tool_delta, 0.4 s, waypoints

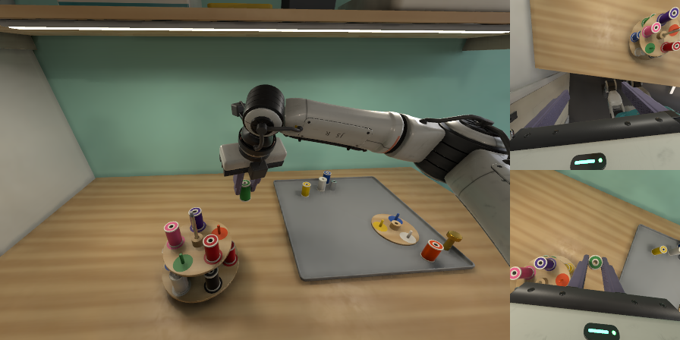R -27 297 421, -16 88 45, 94 0 34, 30. L -355 175 100, 0 100 0, 94 0 34, 128. Base. Head -20 30. Camera 472, 0 50 87, 100 0 0

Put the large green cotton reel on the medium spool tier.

R428402410503499494492 L500500500 B500500500 E501500
